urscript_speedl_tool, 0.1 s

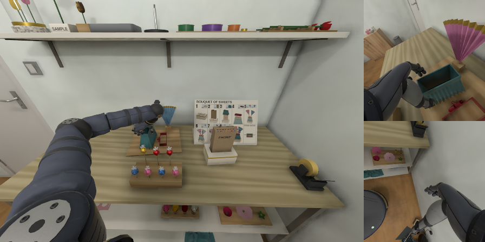R 472 403 -71, -32 91 -28, 69 42 59, 96, tips 15 -12 123, 21 106 124, 4 106 125, -13 107 122, -28 104 102. L -226 451 599, 1 97 26, 100 0 -4, 74, tips 15 -2 124, 24 -91 126, 6 -91 125, -10 -40 66, -22 -39 60. Base. Head 34 32. Camera 568, 0 52 85, 100 0 0

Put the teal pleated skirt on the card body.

speedl(in_tool([0.000, 0.000, 0.000, 0.00, 0.00, 0.00]), a=5) # right
rq_move(0) # right
set_thumb([0.000, 0.000, 0.000]) # right
set_index([0.000, 0.000, 0.000]) # right
set_middle([0.000, 0.000, 0.000]) # right
set_ring([0.000, 0.000, 0.000]) # right
set_little([0.000, 0.000, 0.000]) # right
speedl(in_tool([0.000, 0.000, 0.000, 0.00, 0.00, 0.00]), a=5) # left
rq_move(63) # left
set_thumb([0.000, -0.026, 0.000]) # left
set_index([0.000, 0.021, 0.000]) # left
set_middle([0.000, 0.026, 0.000]) # left
set_ring([0.000, 0.000, 0.000]) # left
set_little([0.000, 0.000, 0.000]) # left
set_base([0.000, 0.000, 0.00])
set_head([0.00, 0.00])
